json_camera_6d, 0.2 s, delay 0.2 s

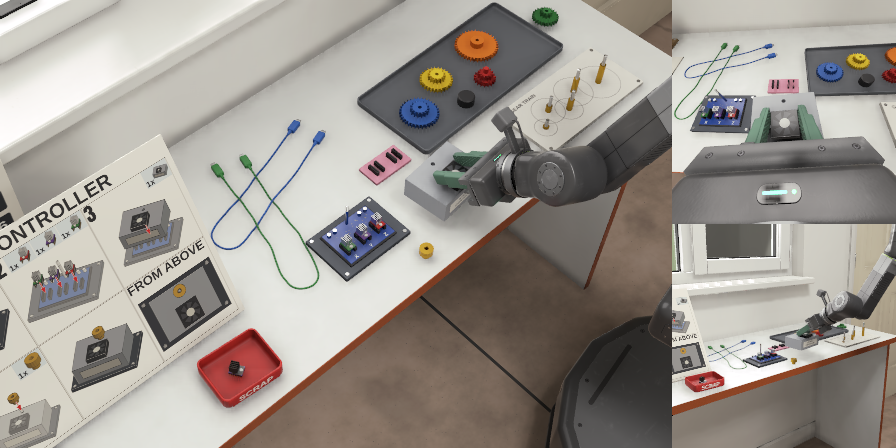R 177 -85 1495, -60 -9 79, 67 -59 44, 39. Camera 1980, 0 -60 -80
{"arm": {"position": [0.177, -0.085, 1.495], "rotation": [-0.431, -0.799, -0.420, 0.672, -0.595, 0.441], "gripper": 0.039}}

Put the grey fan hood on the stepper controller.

{"arm": {"position": [0.110, -0.082, 1.440], "rotation": [-0.407, -0.815, -0.413, 0.708, -0.567, 0.421], "gripper": 0.001}}
